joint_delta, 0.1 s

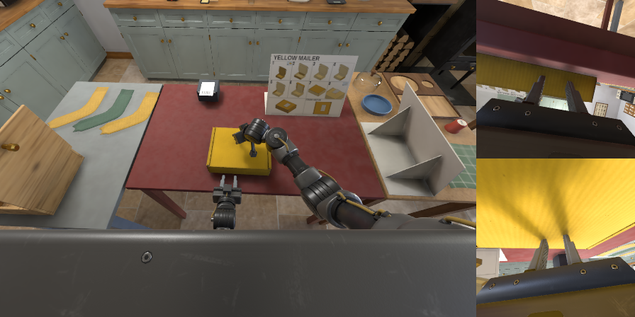R joints 29 1 -34 75 -25 -59 33, 628 -10 81, 52 28 -81, -48 88 -1, 30. L joints -9 0 -54 89 52 -14 0, 427 39 34, 92 -4 -39, 5 100 1, 41. Torso joints 876. Base. Head 0 60. Camera 115 0 755, 50 0 -87, 0 -100 0

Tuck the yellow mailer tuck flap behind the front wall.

R500497505498490491501501 L493507490530515494455500 B500500500 E500500
